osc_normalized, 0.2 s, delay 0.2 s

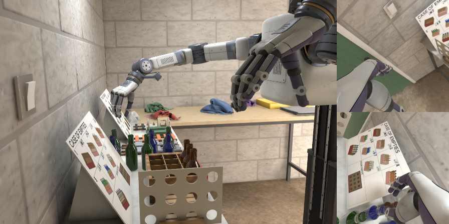R 622 -273 243, 18 3 -98, 63 76 14, 31, tips 15 24 124, 23 70 126, 7 69 126, -10 41 66, -21 40 59. L 349 430 390, 0 0 -100, -100 0 0, 96, tips 15 12 123, 21 -106 124, 4 -106 125, -13 -107 122, -28 -104 102. Base. Camera 581 895 467, -12 -97 -19, -99 13 -2

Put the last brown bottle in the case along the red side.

[0.211, -0.027, -0.021, 0.038, 0.010, -0.298, 0.35, 0.000, 0.000, 0.000, 0.000, 0.000, 0.000, 0.000, 0.000, 0.000, 0.000, 0.000, 0.000, 0.000, 0.000, 0.000, 0.000, 0.000, 0.000, 0.000, 0.000, 0.000, -1.00, 0.000, 0.000, 0.000, 0.000, 0.000, 0.000, 0.000, 0.000, 0.000, 0.000, 0.000, 0.000, 0.000, 0.000, 0.000, 0.000, 0.000, 0.000]
